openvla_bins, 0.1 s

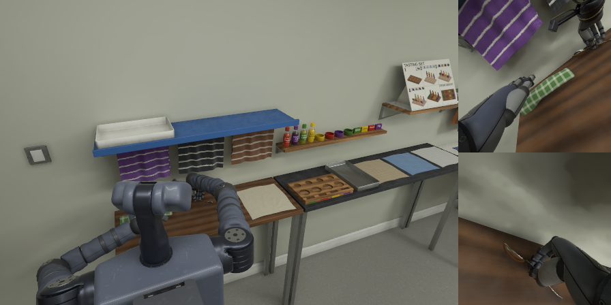R -192 263 1584, 1 89 45, 0 -45 89, 0, tips 16 41 123, 21 51 125, 4 52 124, -12 48 122, -27 51 109. L -394 341 1303, -12 70 71, 33 70 -63, 30, tips 56 -104 74, 27 -143 97, 4 -153 102, -18 -145 97, -40 -123 85. Base. Camera 1816, -1 -89 -45

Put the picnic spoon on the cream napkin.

128 128 128 128 128 128 0 128 128 128 128 128 128 128 128 128 128 128 128 128 128 128 128 128 128 128 128 128 79 128 128 128 128 128 128 128 128 128 128 128 128 128 128 128 128 128 128
